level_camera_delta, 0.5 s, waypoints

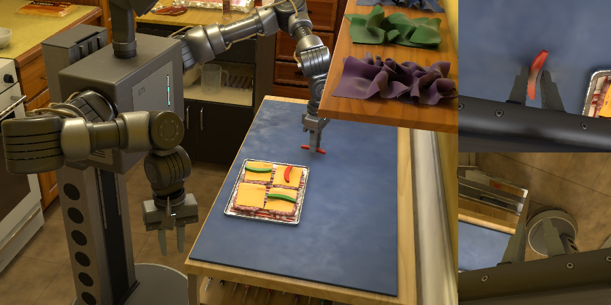R -116 802 945, 0 100 0, -96 0 -29, 26. L 277 877 1519, 0 100 0, -50 0 -87, 19. Base. Camera 916, 1 51 86, 100 -1 0

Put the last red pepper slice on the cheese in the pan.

R500500500 L500461500500500500497 B500500500
